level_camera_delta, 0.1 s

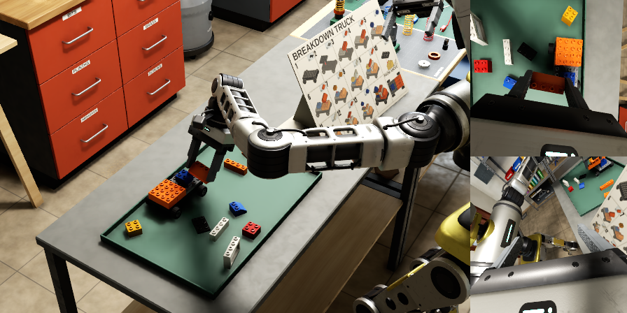R 411 818 1507, -38 48 -79, -71 40 58, 110. L -91 1052 1268, -32 89 -33, -70 1 71, 63. Base. Camera 1989, -1 62 78, 100 1 0

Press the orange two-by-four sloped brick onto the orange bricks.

R500500500 L453499484500489501487 B500500500
